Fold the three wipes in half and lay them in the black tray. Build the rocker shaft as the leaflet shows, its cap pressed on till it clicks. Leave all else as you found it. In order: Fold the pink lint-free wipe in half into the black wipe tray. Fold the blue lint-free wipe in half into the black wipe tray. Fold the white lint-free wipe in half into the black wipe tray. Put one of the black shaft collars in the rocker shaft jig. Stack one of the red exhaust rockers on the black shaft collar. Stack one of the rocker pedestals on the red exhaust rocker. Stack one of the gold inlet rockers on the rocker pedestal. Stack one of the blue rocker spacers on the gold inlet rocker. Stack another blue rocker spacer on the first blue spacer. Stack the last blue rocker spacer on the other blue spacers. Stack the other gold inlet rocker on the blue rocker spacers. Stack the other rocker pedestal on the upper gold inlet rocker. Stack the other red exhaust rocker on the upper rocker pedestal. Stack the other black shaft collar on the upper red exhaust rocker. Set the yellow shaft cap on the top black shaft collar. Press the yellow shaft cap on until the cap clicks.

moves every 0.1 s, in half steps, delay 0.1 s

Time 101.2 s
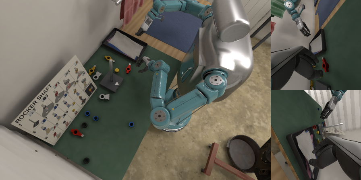C563 R535729478452586515465497406021t515529624i521565625m504565625e627700525 L534729398451587496518506402028t515475624i521432625m504432626e554690304

R536500488505496507500 L471502430492474507500e522488461
R534500486505496507500 L470502432492476509500e522490466
R531500487505496507500 L471500438492480509500
R525500492503496505500 L473500447493482505500
R518500494503498503500 L477500461495486503500
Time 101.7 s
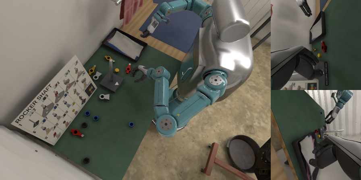C563 R544729475445582517470499405021t515529624i521565625m504565625e635695528 L526729379447582479538501408028t515475624i521432625m504432626e560686294

R512500494502498501500 L486502476497492503500
hold
hold
hold
hold
hold
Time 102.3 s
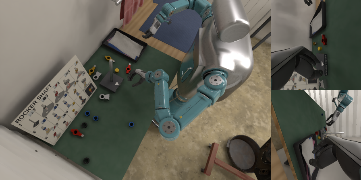C563 R547729474444581517471500404021t515529624i521565625m504565625e637694529 L523729373447581474545500411028t515475624i521432625m504432626e562686291

R490502490497504495500t500505500i500495500m500496500
R479504475493506489500
R468508464488508483500t500505500i500495500m500495500
R463512457486510479500t500504500i500496500m500495500
R463516457483512476500t500503499i500498499m500499500
